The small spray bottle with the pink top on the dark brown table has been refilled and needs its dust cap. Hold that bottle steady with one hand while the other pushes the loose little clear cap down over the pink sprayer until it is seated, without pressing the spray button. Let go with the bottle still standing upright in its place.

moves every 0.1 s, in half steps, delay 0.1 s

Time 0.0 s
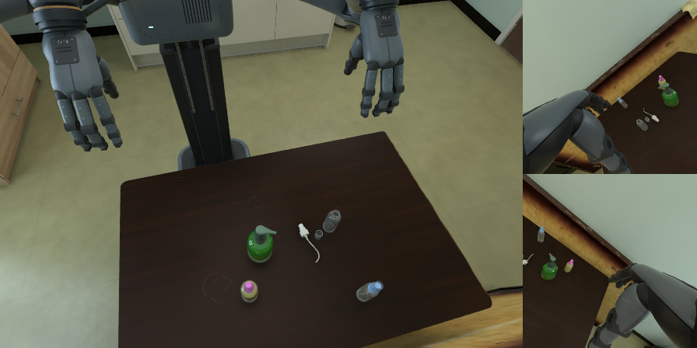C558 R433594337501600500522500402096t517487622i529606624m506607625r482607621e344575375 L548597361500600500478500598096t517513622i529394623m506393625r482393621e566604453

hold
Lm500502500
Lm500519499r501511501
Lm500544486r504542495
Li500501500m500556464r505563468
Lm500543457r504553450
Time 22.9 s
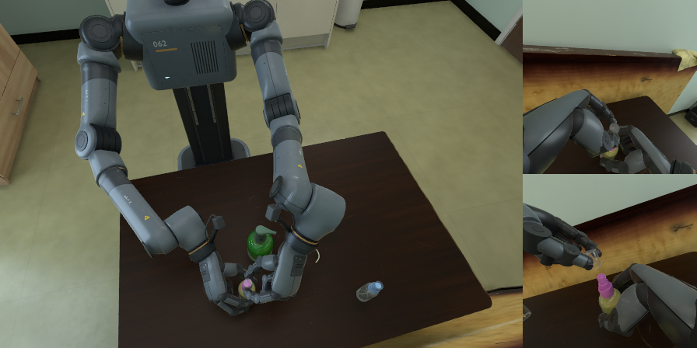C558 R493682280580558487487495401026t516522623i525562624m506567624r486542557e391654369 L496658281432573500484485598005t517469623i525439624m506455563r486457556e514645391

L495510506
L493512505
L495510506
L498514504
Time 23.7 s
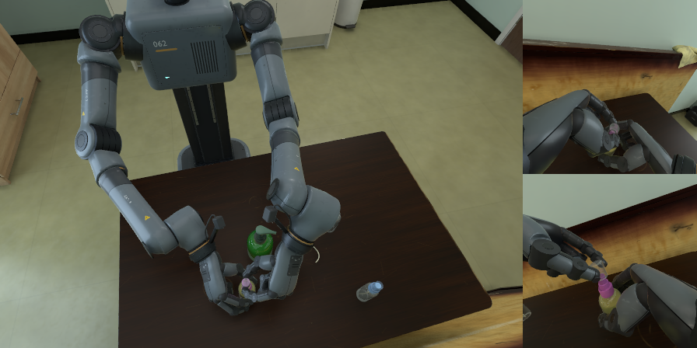C558 R493682280580558487487495401026t516522623i525562624m506567624r486542557e391654369 L495663283432573500484485597005t517469623i525439624m506455563r486457556e513649392

L500504500
hold
hold
L502502502t501492498
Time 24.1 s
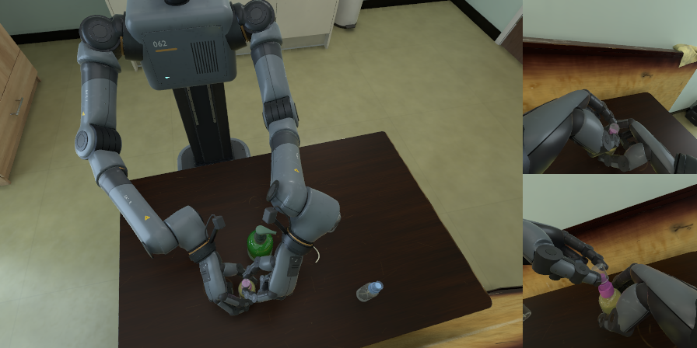C558 R493682280580558487487495401026t516522623i525562624m506567624r486542557e391654369 L495664283432573500484485598005t517469623i525439624m506455563r486457556e513650392

L502504502
L502506500
L500508500
L500506502
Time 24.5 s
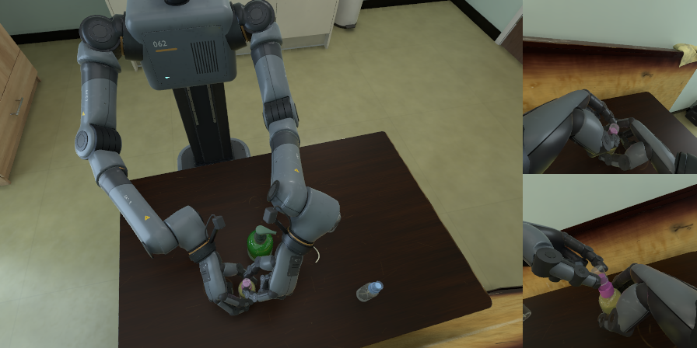C558 R493682280580558487487495401026t516522623i525562625m506567624r486542557e391654369 L495664283432573500484485597005t516469623i525439624m506455563r486457556e513650393

L500502504
L500502500t502491498
L500502496t502492498i500507498
L501502494t502491498
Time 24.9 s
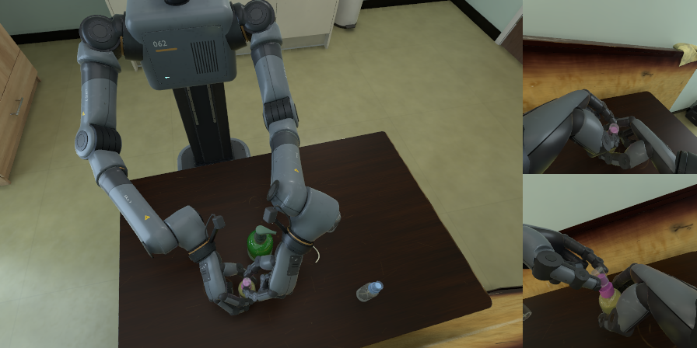C558 R493682280580558487487495401026t516522623i525562624m506567624r486542557e391654369 L495665283432573500484485598005t516469623i525439624m506455563r486457556e513651393

L501502494t502492498
L500506498t502490498i499508498
L500506502t501492498i499507498
L500506504
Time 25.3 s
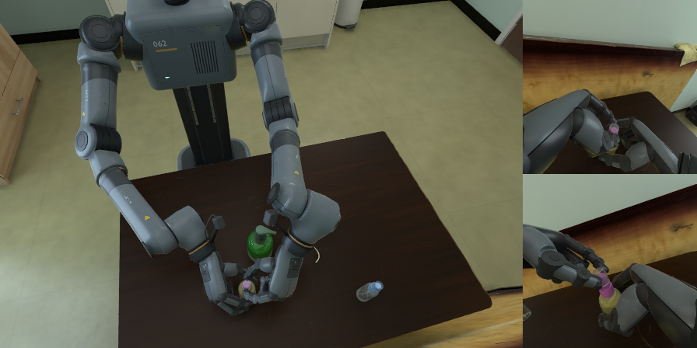C558 R493682280580558487487495401026t517522623i525562625m506567624r486542557e391654369 L495666282432573501484485598005t516469623i525439625m506455563r486457556e513650392

Lt502493498
L500500500
hold
Lt502491497i499509497
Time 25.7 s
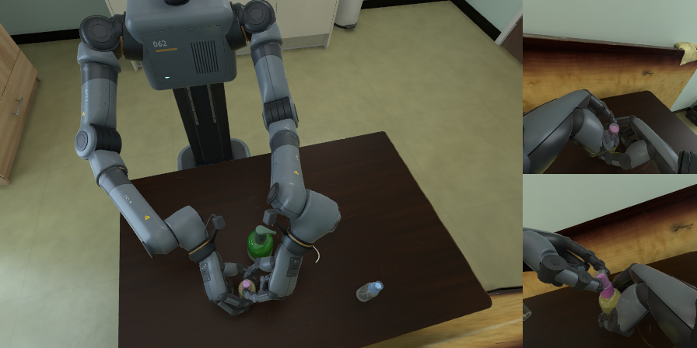C558 R493682280580558487487495401026t517522623i525562625m506567624r486542557e391654369 L495666283432573500484485597005t516468623i525438625m506455563r486457556e513651393

Lt503486496i499514495
Lt503485495i499515494
L500504500t503485495i499516494
L500510500
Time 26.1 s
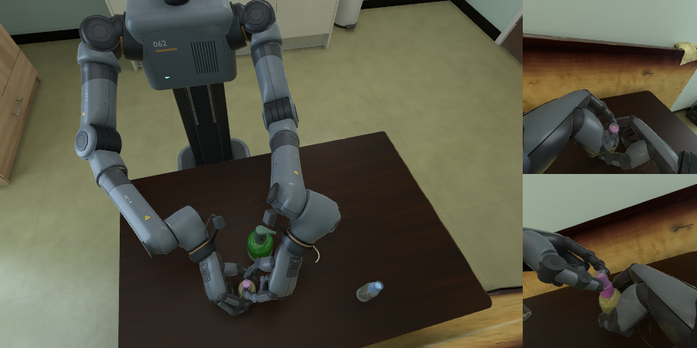C558 R493682280580558487487495401026t517522623i525562625m506567624r486542557e391654369 L495666283432573500484485597004t516468623i525439625m506455563r486457556e513651393

L500514500t503485495
L502518500502500500500t503481494i498519493
L502522500t503478492i498522491
L502526498t504474490i498525489
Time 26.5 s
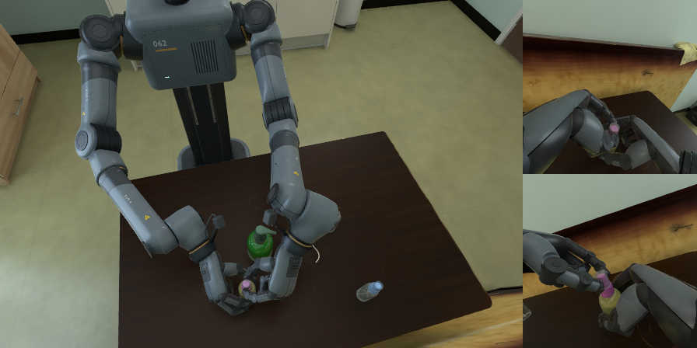C558 R493682280580558487487495401026t517522623i525562625m506568624r486542557e391654369 L495667283432573500484485598004t516468623i525439625m506455563r486457556e513651393

Lt505471488i498528487
Lt505468485i497530484
L500512500t506466484i498531483
L500506500
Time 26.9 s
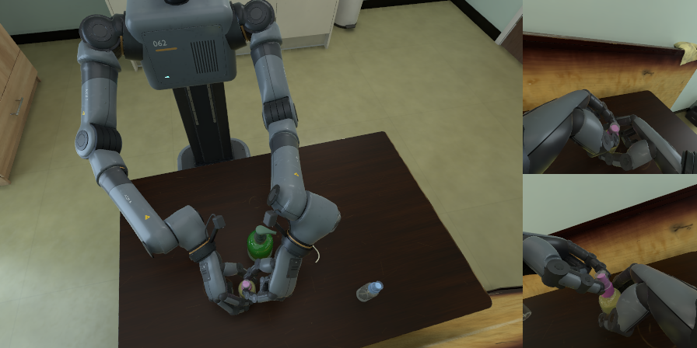C558 R493682280580558487487495401026t517522623i525562625m506568624r486542557e391654369 L495668283432573500484485598003t516468623i525440624m506455563r486457556e513651393

L502498500
L502494500
L502494500
L500494500
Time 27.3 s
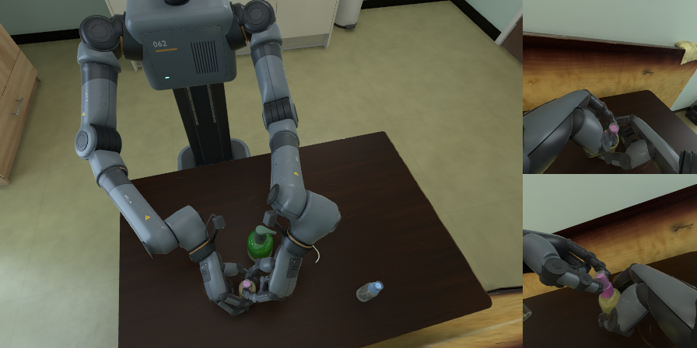C558 R493682280580558487487495401026t517522623i525562625m506567624r486542557e391654369 L495667283432573501484484597002t513466622i525440624m506455563r486457556e513651393

hold
hold
Rt501508499i500497499m500494498 Lt506483494i499517493
Rt500499500i500499500m500499500 Lt501500500i500501500
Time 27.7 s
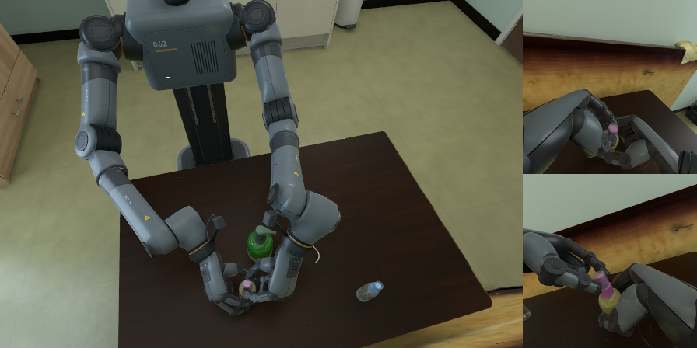C558 R493682280580558487487495401026t517522623i525562625m506567624r486542557e391654369 L495667283432573501484484597002t512466622i525440625m506455563r486457556e513651393

Ri500501500m500501500 Lt500501500i500499500
Rt500499500i500502500m500502500 Lt500502500i500499500
Rt500499500i500503500m500503500 Lt500502500i500499500
Rt500497500i500504500m500503500 Lt500502500i500498500
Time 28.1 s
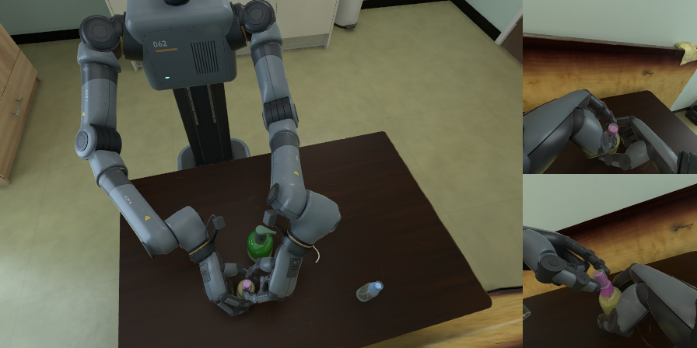C558 R493682280580558487487495401029t517520623i525562625m506569624r486542557e391654369 L495666283432573501484484597006t512468622i525437625m506455563r486457556e513651393

Rt500492500i501513500m500508500r500499504 Lt503509500i501492499m500501504r500501504
Rt500491500i502516500m500510500r500499505 Lt504508501i501493500m500500506r500502506
Rt500494500r500500506 Lm500500506r500503507
Rt500498500r500499506 Lt502502501m500500506r500501506
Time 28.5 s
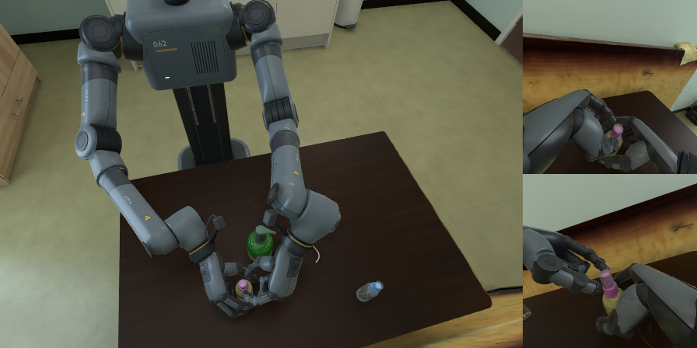C558 R493682280580558487487495401045t517514623i526574625m506576624r487541560e391654369 L495666283432573501484484597015t514475622i525431625m506456567r487459560e513651393

Lm500500505r500500504
Rt500501500r500499503 Lm500501504
R494496501t500496500i500505500m500505500 L500496500t501505500i500495500r500500502
R480494502t500492500i501509500m500510500r500500501 L500486500t501507500i501494500r500500501
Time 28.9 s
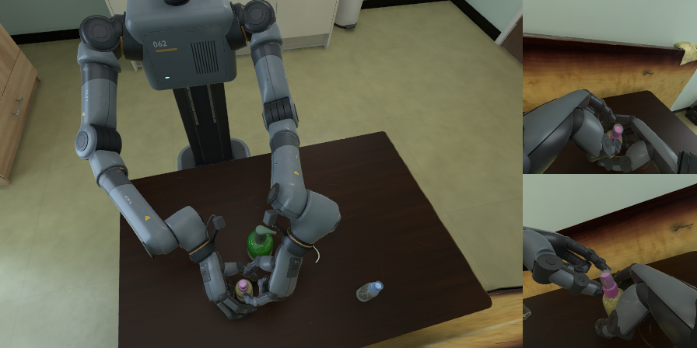C558 R493682280580558487487495401052t517512623i527581625m506580624r487540565e391654369 L495666283432573501484484597018t516477623i526430625m506456573r487460566e513651393

R465490505 L502470500m500500501
R455486506 L502456502
R441474507 L510436501
R429454507e431498510 L520412500
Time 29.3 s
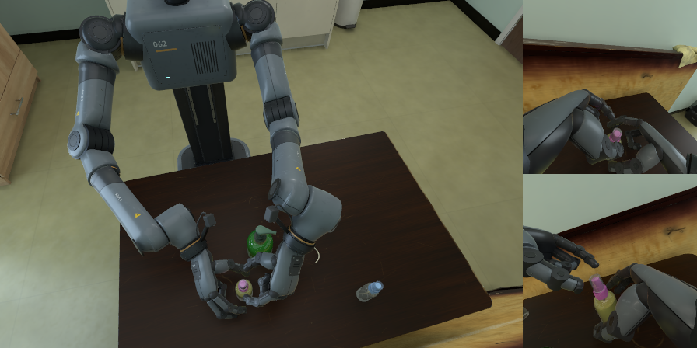C558 R487680281580558487487495401068t517505623i527589625m506590624r487540566e384655369 L496661283432573501484484597027t517484623i526424625m506457575r487460567e514648392

R427446509 L524406500
R435448510 L522420502
R455462506 L516448501
R482484502 L508476501
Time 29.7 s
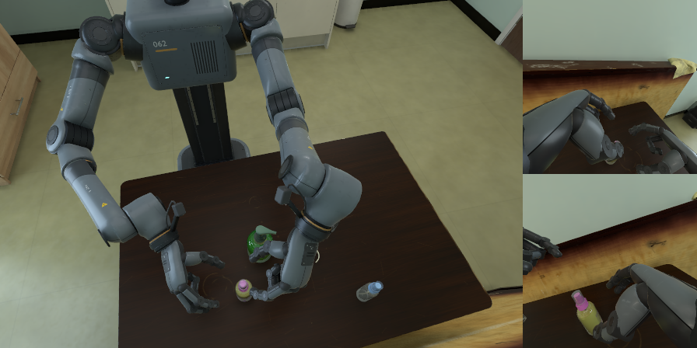C558 R472670283580558486487494401069t517504623i527589625m506590624r487540566e370653371 L500643283432573501484484597027t517484623i526424625m506456575r487460567e516638389

R498498500
hold
R500500500
hold
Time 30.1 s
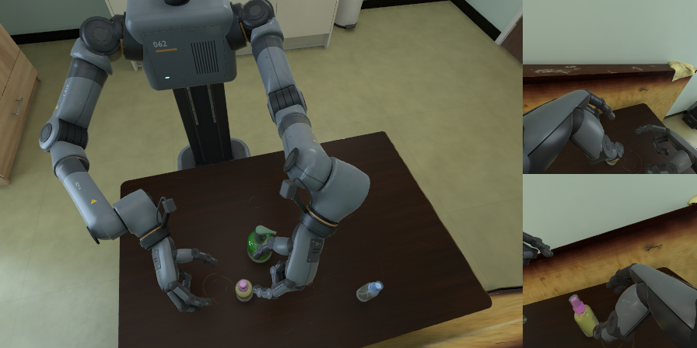C558 R470668283580558487488495401069t517504623i527589625m506590624r487540566e368652371 L501640283432573501484484597027t517484623i526424625m506456575r487460567e516636388

L500500500
hold
hold
hold
hold
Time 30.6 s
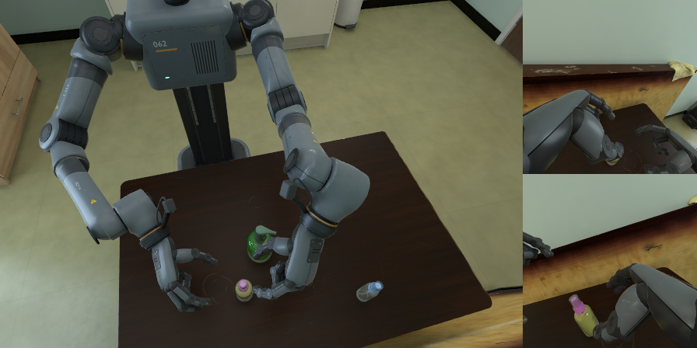C558 R469668283580558487488495401069t517504623i527589625m506590624r487540566e368652372 L501640283432573501484484597027t517484623i526424625m506456575r487460567e516636388

hold
hold
hold
hold
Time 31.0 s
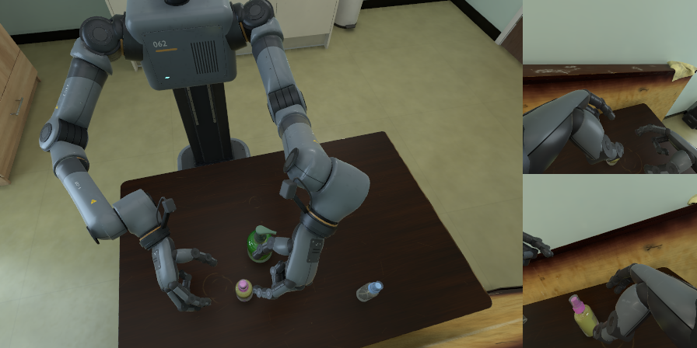C558 R469668283580558487488495401069t517504623i527589625m506590624r487540566e368652372 L501640283432573501484484597027t517484623i526424625m506456575r487460567e516636388

hold
hold
hold
hold
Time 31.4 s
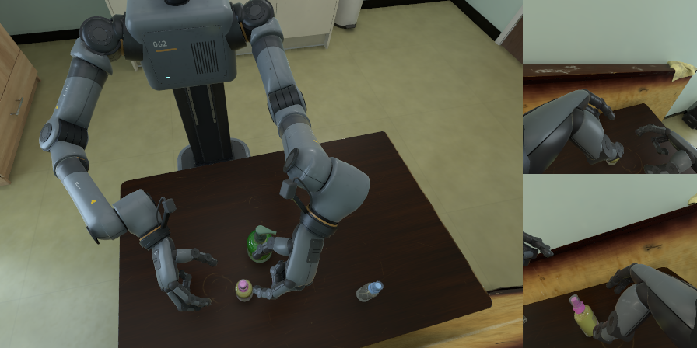C558 R469668283580558487488495401069t517504623i527589625m506590624r487540566e368652372 L501640283432573501484484597027t517484623i526424625m506456575r487460567e516636388

done
